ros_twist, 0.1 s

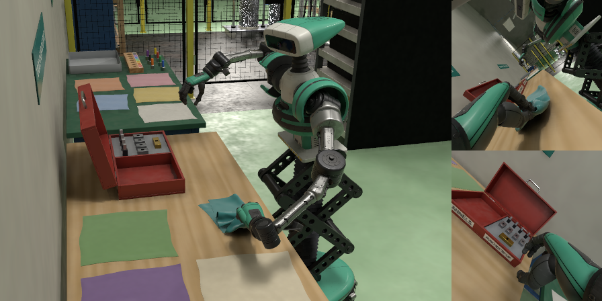R 418 -292 199, 24 3 -97, 96 17 24, 36, tips 15 21 124, 24 72 125, 6 73 125, -10 40 66, -21 39 60. L 384 463 48, 0 -62 -78, 0 78 -62, 0, tips 14 -40 125, 24 -49 125, 6 -51 126, -10 -43 56, -22 -42 51. Base. Camera 859 1841 951, -25 -88 -41, -96 26 2

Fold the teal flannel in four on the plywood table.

right_twist: {linear: {x: 0.000, y: 0.000, z: 0.000}, angular: {x: 0.00, y: 0.00, z: 0.00}}
right_gripper: {position: 0.036}
right_thumb: {thumb_x: 0.000, thumb_y: 0.000, thumb_z: 0.000}
right_index: {index_x: 0.000, index_y: 0.000, index_z: 0.000}
right_middle: {middle_x: 0.000, middle_y: 0.000, middle_z: 0.000}
right_ring: {ring_x: 0.000, ring_y: 0.000, ring_z: 0.000}
right_little: {little_x: 0.000, little_y: 0.000, little_z: 0.000}
left_twist: {linear: {x: 0.000, y: 0.000, z: 0.000}, angular: {x: 0.00, y: 0.00, z: 0.00}}
left_gripper: {position: 0.000}
left_thumb: {thumb_x: -0.015, thumb_y: 0.195, thumb_z: 0.060}
left_index: {index_x: 0.020, index_y: -0.131, index_z: 0.025}
left_middle: {middle_x: 0.005, middle_y: -0.136, middle_z: 0.034}
left_ring: {ring_x: 0.000, ring_y: 0.011, ring_z: 0.027}
left_little: {little_x: 0.000, little_y: 0.001, little_z: 0.026}
cmd_vel: {linear: {x: 0.000, y: 0.000}, angular: {z: 0.00}}
